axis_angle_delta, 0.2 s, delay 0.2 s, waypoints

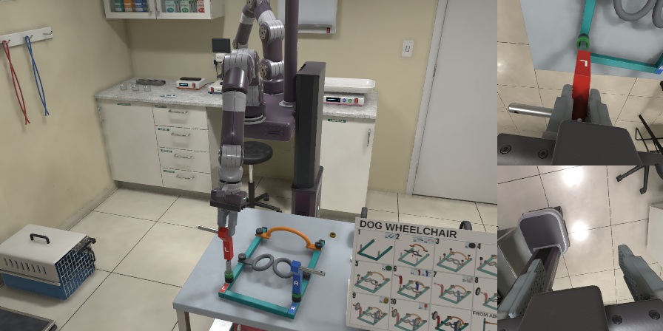R 278 -385 335, 0 0 -100, 0 -100 0, 94. L -19 687 210, 2 25 -97, -99 11 1, 21. Base. Camera -381 1587 898, 27 -85 -44, -96 -29 -2

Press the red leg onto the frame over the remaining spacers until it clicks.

right position: 0.0 -0.1 0.0
left position: 0.0 0.1 -0.3; rotation: -0.05 -1.00 -0.08 0.5; gripper: 0.0
base: 0.0 0.0 -0.1
